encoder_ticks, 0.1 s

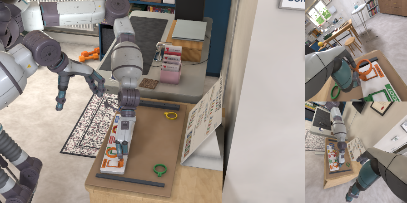R joints 82 91 -30 130 111 -74 -1, 476 -341 524, 0 0 -100, 72 70 0, 119, tips 21 -14 152, 30 130 154, 6 130 155. L joints 117 23 -127 103 -80 15 159, 588 -107 85, 0 -6 -100, -4 100 -6, 5, tips 24 -40 132, 27 -74 135, 9 -56 78. Torso joints 471. Camera 739 -1412 1230, -2 84 -55, 100 4 3
2979,3086,1712,3527,3307,1208,2031,119,21,-14,152,30,130,154,6,130,155,3379,2310,607,3223,1141,2222,3863,5,24,-40,132,27,-74,135,9,-56,78,471

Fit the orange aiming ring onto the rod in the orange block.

2979,3086,1712,3527,3307,1208,2032,119,21,-14,152,30,130,154,6,130,155,3379,2310,606,3223,1139,2220,3864,6,24,-39,132,27,-75,135,9,-56,78,471
